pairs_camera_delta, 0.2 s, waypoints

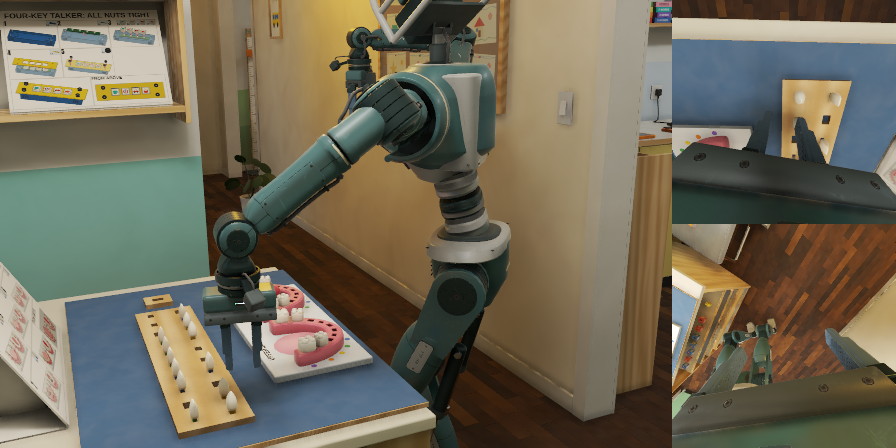R 69 -324 2018, 2 97 26, 36 -25 90, 110. L -149 217 1111, 2 96 27, -98 7 -17, 33. Base. Camera 1371, -2 -97 -26

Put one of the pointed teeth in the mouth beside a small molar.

R: position x=+0 y=+0 z=+0 | L: position x=-17 y=+21 z=-19 rotation rx=-0.7 ry=-10.1 rz=-2.7 | base forward=+0 left=+0 turn_left=+0.0
